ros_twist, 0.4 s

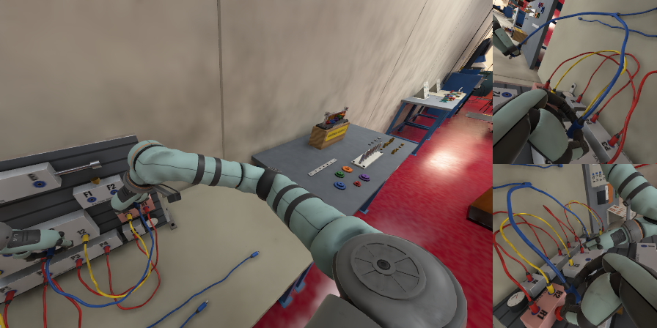R 530 -15 272, 56 -16 -82, 2 98 -17, 2, tips 15 28 91, 16 48 92, 6 38 53. L 551 182 203, 31 18 -93, -3 98 18, 1, tips 14 -29 90, 17 -48 91, 6 -37 53. Base. Head -38 31. Camera 108 -54 638, 64 -52 -57, -61 -79 5

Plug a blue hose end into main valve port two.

right_twist: {linear: {x: 0.048, y: 0.009, z: -0.023}, angular: {x: -0.01, y: -0.02, z: 0.05}}
right_gripper: {position: 0.000}
right_thumb: {thumb_x: 0.002, thumb_y: 0.012, thumb_z: -0.010}
right_index: {index_x: 0.004, index_y: -0.010, index_z: -0.010}
right_middle: {middle_x: 0.000, middle_y: 0.000, middle_z: 0.000}
left_twist: {linear: {x: 0.047, y: -0.004, z: -0.029}, angular: {x: -0.01, y: 0.05, z: -0.04}}
left_gripper: {position: 0.000}
left_thumb: {thumb_x: 0.003, thumb_y: -0.009, thumb_z: -0.009}
left_index: {index_x: 0.002, index_y: 0.008, index_z: -0.008}
left_middle: {middle_x: 0.000, middle_y: 0.000, middle_z: 0.000}
cmd_vel: {linear: {x: 0.000, y: 0.000}, angular: {z: 0.000}}
head: {pan: 0.00, tilt: 0.00}
